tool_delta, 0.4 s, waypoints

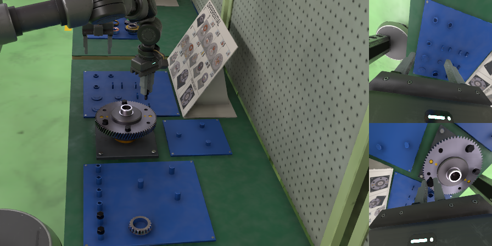R -53 818 1422, -1 100 0, -65 -1 -76, 16. L -252 826 1702, 0 100 0, 98 0 21, 75. Base. Camera 987, 5 55 83, 100 -9 0

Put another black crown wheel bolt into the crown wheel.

R497493537500500496485 L499500500
